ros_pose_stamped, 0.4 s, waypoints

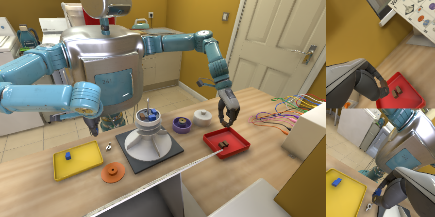R 420 -191 911, 0 0 -100, -94 33 0, 9, tips 16 29 124, 15 63 125, 7 44 64. L 669 254 922, 11 -3 -99, -97 20 -12, 10, tips 15 -28 124, 15 -62 125, 7 -45 63. Base. Camera 932 -271 1328, -66 51 -56, 58 81 4
right_pose: {position: {x: 0.4201, y: -0.1909, z: 0.9113}, orientation: {x: 0.578, y: -0.816, z: 0.000, w: 0.001}}
right_gripper: {position: 0.0090}
right_thumb: {thumb_x: 0.0157, thumb_y: 0.0293, thumb_z: 0.1241}
right_index: {index_x: 0.0153, index_y: 0.0627, index_z: 0.1250}
right_middle: {middle_x: 0.0065, middle_y: 0.0438, middle_z: 0.0644}
left_pose: {position: {x: 0.6688, y: 0.2535, z: 0.9217}, orientation: {x: -0.632, y: 0.773, z: -0.048, w: 0.035}}
left_gripper: {position: 0.0098}
left_thumb: {thumb_x: 0.0154, thumb_y: -0.0284, thumb_z: 0.1240}
left_index: {index_x: 0.0153, index_y: -0.0619, index_z: 0.1250}
left_middle: {middle_x: 0.0065, middle_y: -0.0446, middle_z: 0.0627}
base: {forward: 0.0000, left: 0.0000, turn_left: 0.000}

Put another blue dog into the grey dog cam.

right_pose: {position: {x: 0.4478, y: -0.1281, z: 0.9750}, orientation: {x: 0.455, y: -0.891, z: 0.002, w: 0.001}}
right_gripper: {position: 0.0000}
right_thumb: {thumb_x: 0.0172, thumb_y: 0.0443, thumb_z: 0.1200}
right_index: {index_x: 0.0172, index_y: 0.0486, index_z: 0.1202}
right_middle: {middle_x: 0.0065, middle_y: 0.0443, middle_z: 0.0633}
left_pose: {position: {x: 0.6933, y: 0.2897, z: 0.8494}, orientation: {x: -0.630, y: 0.772, z: -0.066, w: 0.055}}
left_gripper: {position: 0.0000}
left_thumb: {thumb_x: 0.0162, thumb_y: -0.0437, thumb_z: 0.1196}
left_index: {index_x: 0.0176, index_y: -0.0470, index_z: 0.1201}
left_middle: {middle_x: 0.0065, middle_y: -0.0447, middle_z: 0.0628}
base: {forward: 0.0001, left: -0.0001, turn_left: 0.000}
